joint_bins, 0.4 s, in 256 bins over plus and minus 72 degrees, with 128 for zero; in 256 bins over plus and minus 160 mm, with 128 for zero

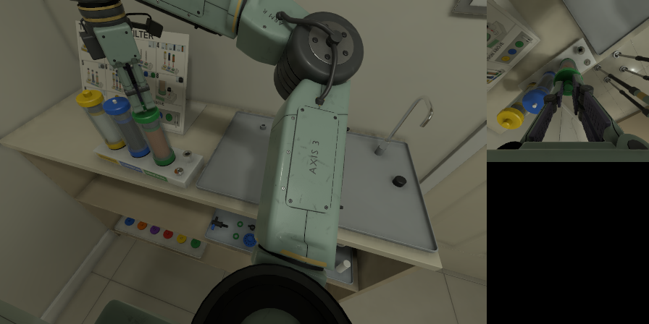R joints 2 118 -71 88 -62 107 134, 543 361 1074, 0 0 -100, -63 -78 0, 15. Torso joints 602. Base. Head 18 49. Camera 230 24 1328, 62 20 -75, 31 -95 0

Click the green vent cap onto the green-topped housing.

129 127 127 131 127 126 129 17 128 128 128 128 128 128
